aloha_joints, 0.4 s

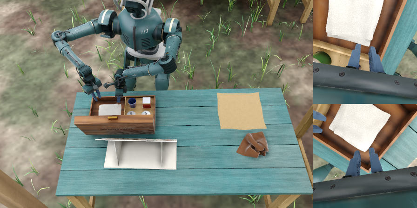R joints 96 49 -103 107 90 -66 -6, 477 -170 119, 16 20 -97, 89 -46 5, 20. L joints 100 9 -112 97 88 -60 16, 437 -47 87, 17 -15 -97, -95 -30 -12, 20. Torso joints 375. Base. Camera 1410 528 1558, -55 -18 -82, -25 97 -4
[1.745, 0.164, -1.957, 1.697, 1.531, -1.039, 0.274, 0.18, 1.672, 0.857, -1.796, 1.865, 1.568, -1.150, -0.096, 0.18, 0.375, 0.000, 0.000, 0.000]

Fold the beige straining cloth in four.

[1.815, 0.271, -1.912, 1.751, 1.646, -1.138, 0.322, 0.18, 1.758, 0.807, -1.826, 1.886, 1.514, -1.196, 0.557, 0.18, 0.367, 0.000, 0.000, 0.000]
